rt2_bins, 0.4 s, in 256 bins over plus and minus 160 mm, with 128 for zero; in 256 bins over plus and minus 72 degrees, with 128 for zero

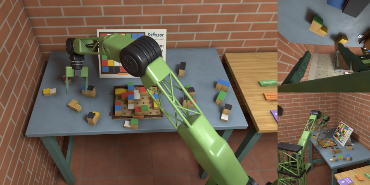R 955 86 129, -32 48 -82, -58 -78 -23, 85. Base. Camera 173 525 1074, 42 -52 -75, -77 -63 1

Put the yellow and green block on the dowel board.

0 138 124 128 124 144 82 46 128 128 128
